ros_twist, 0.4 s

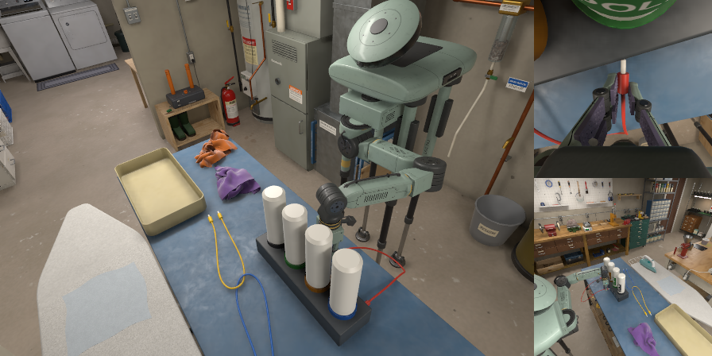R 645 257 48, 0 0 -100, -34 -94 0, 13. Base. Camera 1136 698 922, -42 -65 -64, -79 61 -9

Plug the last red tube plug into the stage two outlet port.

twist: {linear: {x: -0.005, y: -0.006, z: 0.002}, angular: {x: 0.00, y: 0.00, z: 0.00}}
gripper: {position: 0.000}
cmd_vel: {linear: {x: 0.000, y: 0.000}, angular: {z: 0.000}}
